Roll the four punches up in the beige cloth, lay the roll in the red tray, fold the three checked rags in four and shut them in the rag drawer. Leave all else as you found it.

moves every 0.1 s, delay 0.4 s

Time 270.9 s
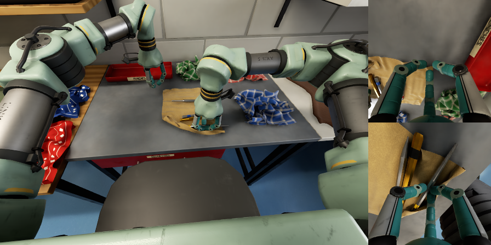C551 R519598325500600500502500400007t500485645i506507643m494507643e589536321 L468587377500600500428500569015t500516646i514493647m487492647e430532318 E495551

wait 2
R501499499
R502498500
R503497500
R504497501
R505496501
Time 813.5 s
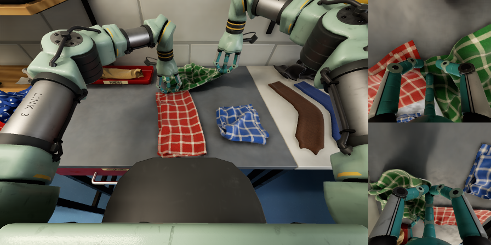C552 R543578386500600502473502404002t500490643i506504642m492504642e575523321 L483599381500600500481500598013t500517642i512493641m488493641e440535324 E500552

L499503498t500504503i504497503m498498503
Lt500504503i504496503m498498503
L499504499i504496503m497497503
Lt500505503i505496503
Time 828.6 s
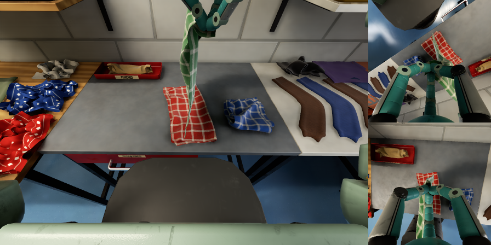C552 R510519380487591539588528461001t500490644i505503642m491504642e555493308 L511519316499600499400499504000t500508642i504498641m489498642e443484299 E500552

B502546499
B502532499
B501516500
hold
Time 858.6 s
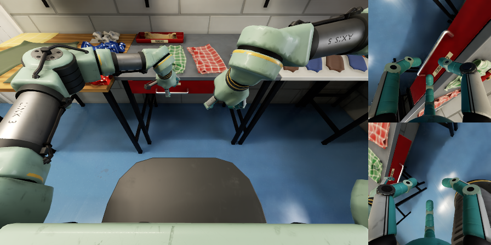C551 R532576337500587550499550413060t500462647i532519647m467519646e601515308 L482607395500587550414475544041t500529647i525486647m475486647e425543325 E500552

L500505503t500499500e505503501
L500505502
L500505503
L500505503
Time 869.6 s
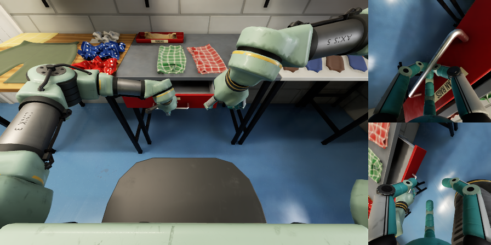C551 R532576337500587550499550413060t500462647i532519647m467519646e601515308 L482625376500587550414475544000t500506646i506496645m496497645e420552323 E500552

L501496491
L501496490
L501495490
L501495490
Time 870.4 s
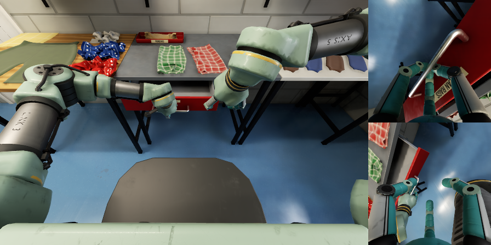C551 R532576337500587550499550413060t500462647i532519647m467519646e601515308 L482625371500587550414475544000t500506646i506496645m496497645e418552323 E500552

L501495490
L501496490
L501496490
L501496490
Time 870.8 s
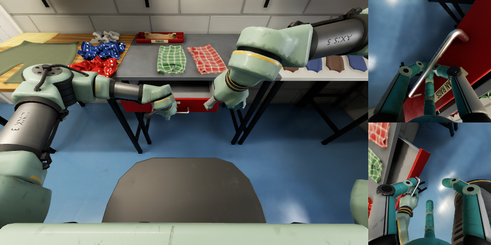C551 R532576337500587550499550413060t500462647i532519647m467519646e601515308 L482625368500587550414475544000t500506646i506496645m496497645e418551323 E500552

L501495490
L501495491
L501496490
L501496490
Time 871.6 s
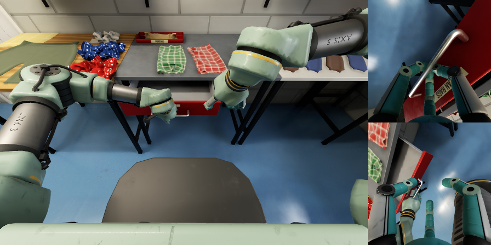C551 R532576337500587550499550413060t500462647i532519647m467519646e601515308 L482625363500587550414475544000t500506646i506496645m496497645e417551322 E500552

L501496490
L501496490
L501496491
L501496490
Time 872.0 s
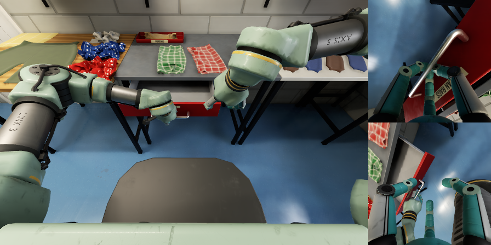C551 R532576337500587550499550413060t500462647i532519647m467519646e601515308 L482625361500587550414475544000t500506646i506496645m496497645e417551322 E500552

L501495490
L501495490
L501495491
L501496491
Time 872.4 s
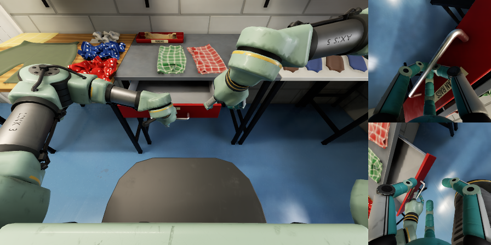C551 R532576337500587550499550413060t500462647i532519647m467519646e601515308 L482625358500587550414475544000t500506646i506496645m496497645e416551322 E500552

L501496490
L501496490
L501496490
L501495490
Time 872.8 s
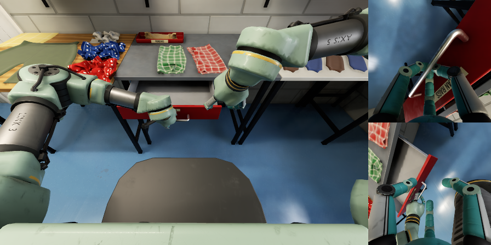C551 R532576337500587550499550413060t500462647i532519647m467519646e601515308 L482625356500587550414475544000t500506646i506496645m496497645e416551322 E500552

L501495490
L501496490
L501496490
L501496490
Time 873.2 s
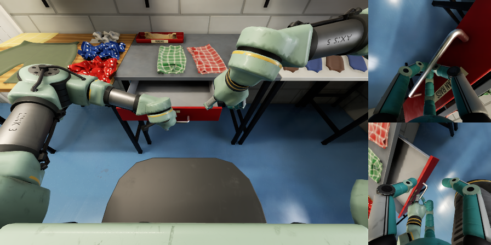C551 R532576337500587550499550413060t500462647i532519647m467519646e601515308 L482625353500587550414475544000t500506646i506496645m496497645e416551322 E500552

L501495490
L501495490
L501495490
L501496490
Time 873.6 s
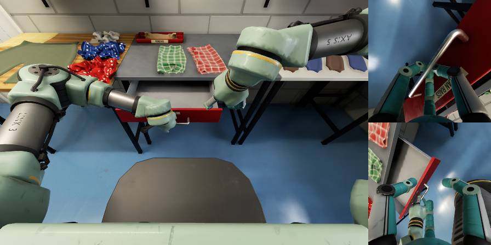C551 R532576337500587550499550413060t500462647i532519647m467519646e601515308 L482625351500587550414475544000t500506646i506496645m496497645e416551322 E500552

L501496490
L501496490
L501495490
L501495490
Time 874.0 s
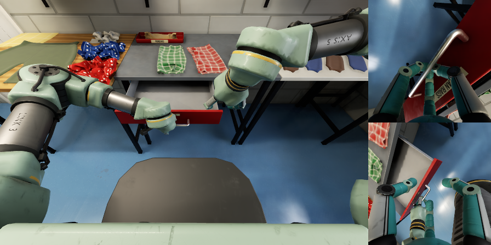C551 R532576337500587550499550413060t500462647i532519647m467519646e601515308 L482625348500587550414475544000t500506646i506496645m496497645e416551322 E500552

L501496490
hold
hold
hold
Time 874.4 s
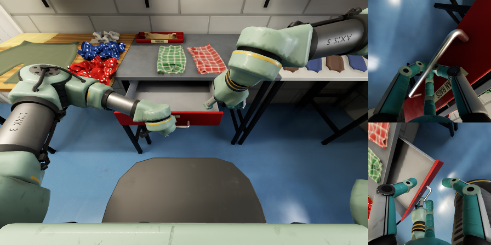C551 R532576337500587550499550413060t500462647i532519647m467519646e601515308 L482625346500587550414475544000t500506646i506496645m496497645e417551322 E500552

hold
L500499499
hold
hold
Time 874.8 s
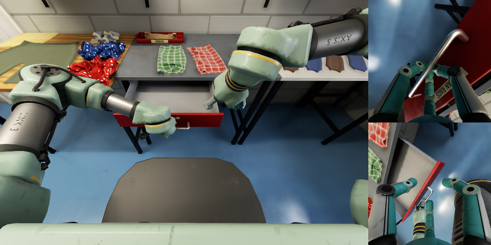C551 R532576337500587550499550413060t500462647i532519647m467519646e601515308 L482625344500587550414475544000t500506646i506496645m496497645e417551322 E500552

Li475515479
hold
L500499499
Lt500478485m524514479
Lt500479485i476515479m524513479
Lm523513479
Lt500482487i479513481m521511481
Lt500496494i493506491m508503492
Lt500516500i513495500m488492501
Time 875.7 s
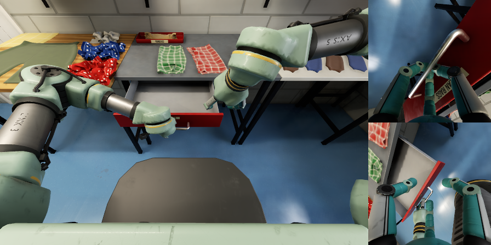C551 R532576337500587550499550413060t500462647i532519647m467519646e601516308 L482626345500587550414475544000t500506646i506497645m496497644e417552323 E500552

Lt500524501i523489502m477486503
Lt500523502
Lt500512501m486492502
Li504497501
Lm499500500
Lt500499500i499500500
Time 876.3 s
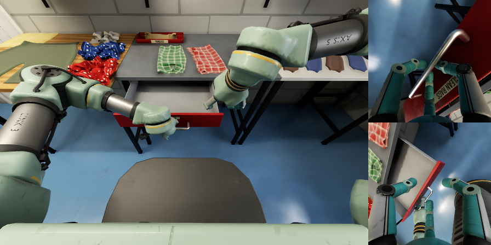C551 R532576337500587550499550413060t500462647i532519647m467519646e601515308 L482626344500587550414475544036t500527646i523489646m478487646e416552323 E500552

Li498500500m501501500
hold
Lt500499500
hold
hold
Lt500499500i499500500m501501500
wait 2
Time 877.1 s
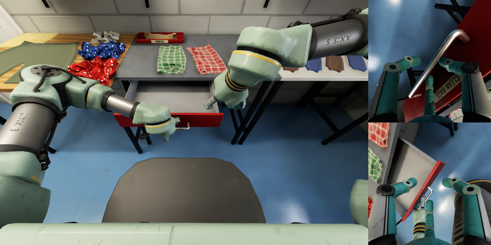C551 R532576337500587550499550413060t500462647i532519647m467519646e601516309 L482626345500587550414475544042t500529646i525486646m475485646e416552323 E500552

hold
L500484489
L501470480501500500500
L501461476
L501461478
L499465486499501500500
L499467493499502501500
L497469499497505502500e493475494
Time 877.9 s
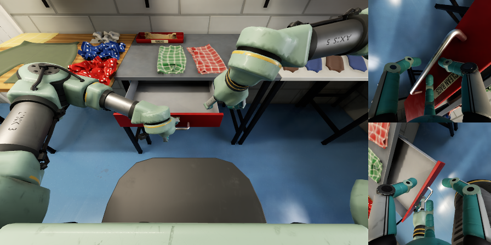C551 R532576337500587550499550413060t500462647i532519647m467519646e601515308 L482620341500586550414475544041t500529646i525486646m475486646e417547323 E500552

L496469503496508503500
L495469506495511505500
L494469507494513506500m499500500
L493471509493516507500
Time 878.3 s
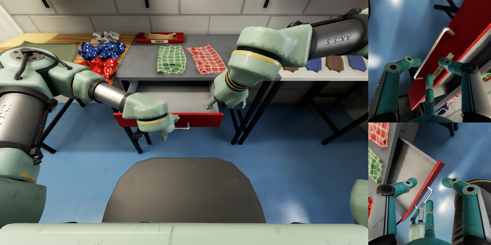C551 R532576337500587550499550413060t500462647i532519647m467519646e601516309 L482609337501587550414475545041t500529646i525486646m475486646e416539322 E500552

L493472510492517507500
L493474511491519507500
L493476511491519508500
L494479511492519508500
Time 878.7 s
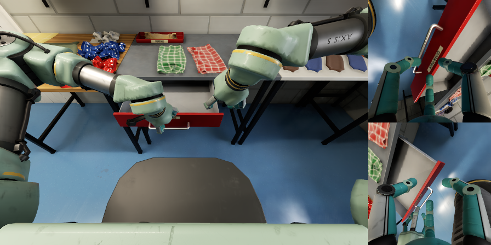C551 R532576337500587550499550413060t500462647i532519647m467519646e601515308 L481599339501589545422473557041t500529646i525486646m475486646e412530319 E500552

L494482511493519508500
L495485512494518507500
L495488512494516506500t500501500i501499500
L496491512495515505500
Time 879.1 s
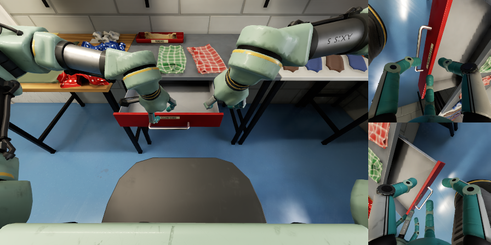C551 R532576337500587550499550413060t500462647i532519647m467519646e601515308 L478591342502594535438473574042t500529646i525486646m475486647e409524316 E500552

L497493511495515505500
L498493512496515504500
L498493513496515504500
L498494513496515504500
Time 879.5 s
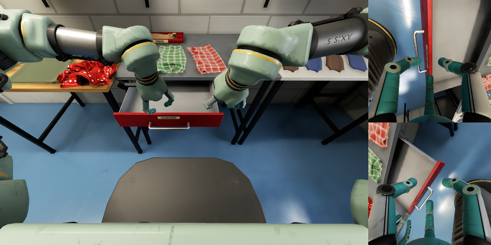C551 R532576337500587550499550413060t500462647i532519647m467519646e601515308 L477587346501596528456475586042t500529646i525486646m475486647e409520315 E500552

L498494513495515504500
L498495514495515503500
L498495515495515503500
L498495516496516503500
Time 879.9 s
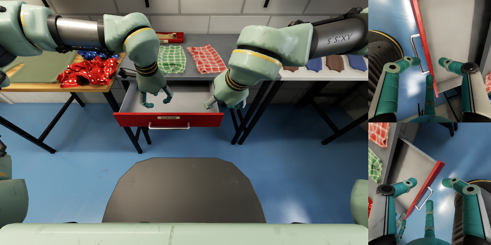C551 R532576337500587550499550413060t500462647i532519647m467519646e601515308 L476585350500597523473478594043t500530646i526485646m475486647e410518315 E500552

L498495516496516502500
L499495516496517502500
L499496517495517502500
L499496518495517502500
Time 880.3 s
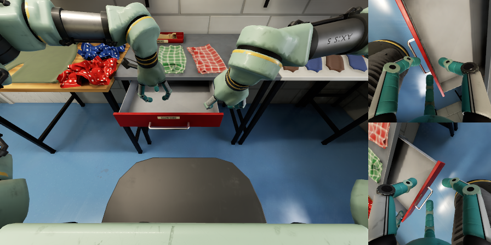C551 R532576337500587550499550413060t500462647i532519647m467519646e601515308 L475584355500599517490483598043t500530646i526485646m475486647e413518316 E500552

L499497518495517502500
L499497518496517501500
L500497519496517501500
L500497519496517501500
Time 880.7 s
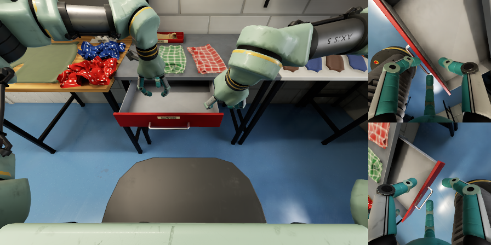C551 R532576337500587550499550413060t500462647i532519647m467519646e601515308 L475583361500599512510488599043t500530646i526485646m475486647e416517317 E500552

L500497520495518501500
L501498520495518500500
L501498519496517500500
L501498514497512500500
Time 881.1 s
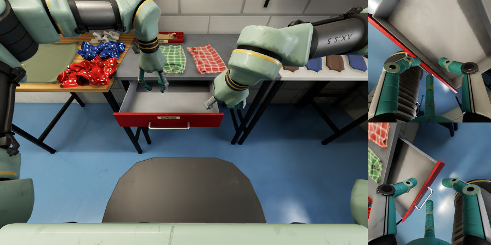C551 R532576337500587550499550413060t500462647i532519647m467519646e601515308 L475582367500600506529494596043t500530646i526485646m475486647e421517319 E500552

L500498507499507500500
hold
hold
hold
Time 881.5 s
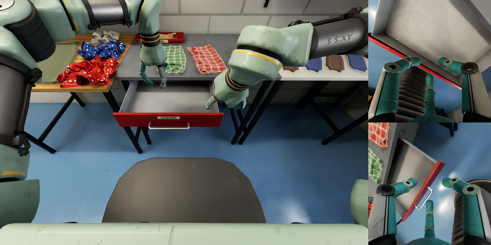C551 R532576337500587550499550413060t500462647i532519647m467519646e601515308 L475582374501600500547499588043t500530646i526485646m475486647e428519321 E500552

hold
B505501500
B514502500
B525504500
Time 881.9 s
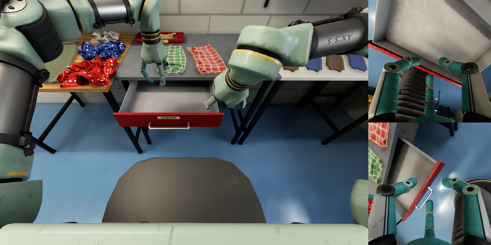C551 R532575337500587550499550413060t500462647i532519647m467519646e601515308 L475582375501600500550500586043t500530646i526485646m475486647e429519321 E500552

B535506501
B542507501
B547508501
B550509500
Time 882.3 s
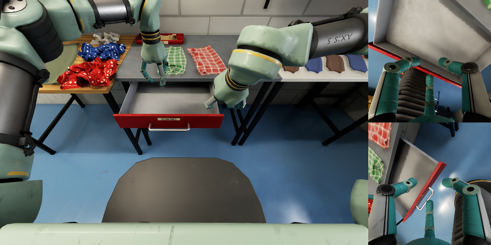C552 R529578339500587550499550413060t500462647i532519647m467519646e598518311 L472584377500600500551500586043t500530646i526485646m475486647e426522324 E500552

B551509500
B550508501
B546507501
B540507500
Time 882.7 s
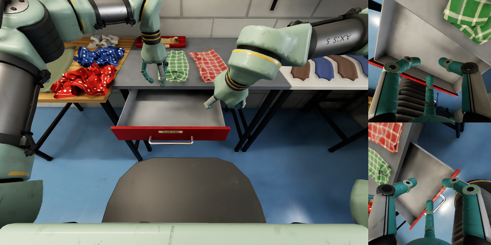C551 R528578341501587550499550413060t500462647i532519647m467519646e597518312 L471584380500600500551500586043t500530646i526485646m475486647e425521326 E500552

B532506500
B523504500
B512502500
hold
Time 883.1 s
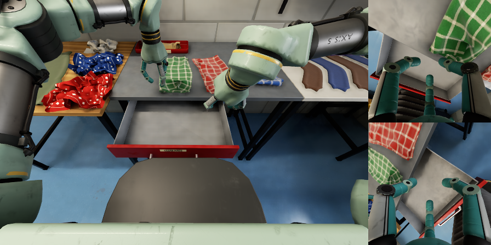C551 R529581340501587549499549413060t500462647i532519647m467519646e598521310 L472588378501600499551500586043t500530646i526485646m475486647e426524324 E500552

hold
hold
hold
hold
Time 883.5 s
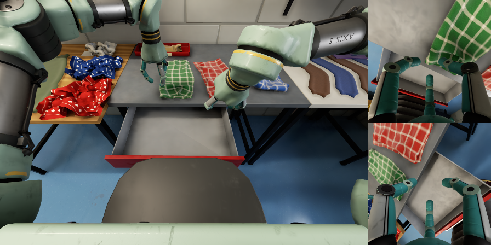C552 R529581334501587550498550413060t500462647i532519647m467519646e598521304 L473588372501600500552500586043t500530646i526485646m475486647e426524319 E500552

hold
hold
hold
hold
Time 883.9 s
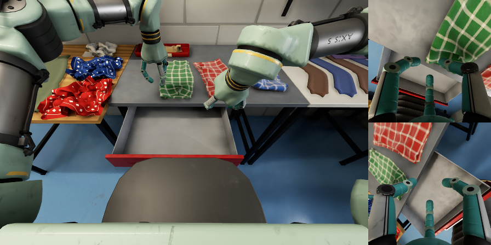C552 R528580338500587550500550413060t500462647i532519647m467519646e597520309 L470586375501600500550500587043t500530646i526485646m475486647e425523321 E500552

hold
L501507500
L502515500
L503522500
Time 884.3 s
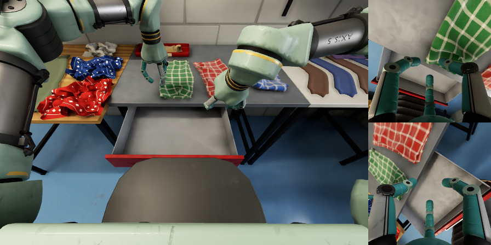C552 R528580337500587550500550413060t500462647i532519647m467519646e597520309 L470586374501600500550500587043t500530646i526485646m475486647e425523320 E500552

L503524500
L503524500
L503524500
L503523500
L503522501
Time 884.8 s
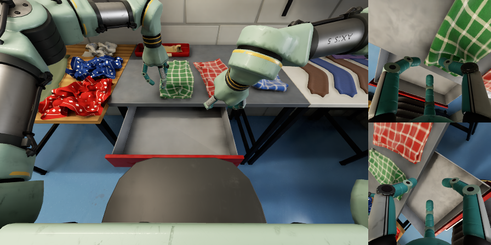C552 R528580337500587550500550413060t500462647i532519647m467519646e597520309 L471591375501600500550500587043t500530646i526485646m475486647e425527322 E500552

L502516500
hold
hold
hold
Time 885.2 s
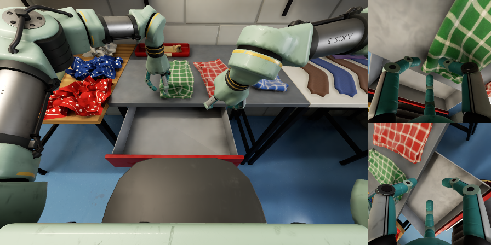C552 R528580337500587550500550413060t500462647i532519647m467519646e597520309 L472600375500600500550500587043t500530646i526485646m475486647e426532323 E500552

hold
hold
hold
L500501499
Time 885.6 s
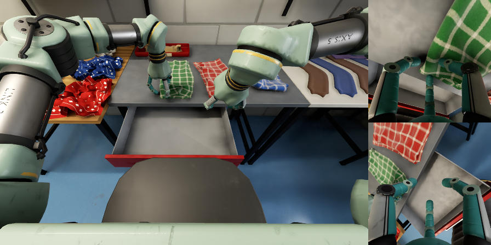C552 R528580337500587550500550413060t500462647i532519647m467519646e597520309 L473603375501600500550500587043t500530646i526485646m475486646e426533323 E500552

L500503499
L500504499
L499505499m499499500
L499506499500501501500m499499501
L499505499t500500501
L499504499m498499501
Lt500499501i498501500m500500501
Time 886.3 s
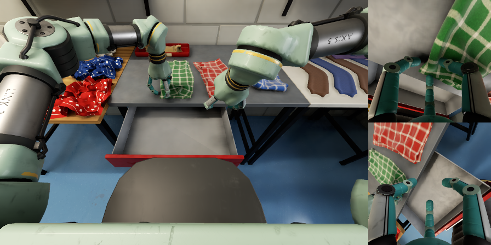C552 R528580337500587550500550413060t500462647i532519647m467519646e597520309 L473603376501600500550500587043t500530646i526485646m475486646e426534324 E500552

Lt500494498i490506497m508505498
Lt500487495i482511492m517510493
Lt500484494i480511491m520512492
L499503498i487507494m513508494
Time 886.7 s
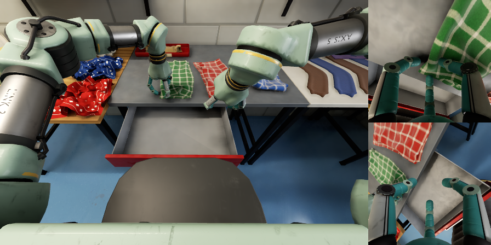C552 R528580337500587550500550413060t500462647i532519647m467519646e597520309 L473604376500600500550500586043t500529646i526485646m475485646e426534324 E500552

L499502498t500495499i496502499m505503499
L499502498t500500502i501499502m499500502
Lt500503503i503498504m497498503
L499503499t500504503i505497504m496497504
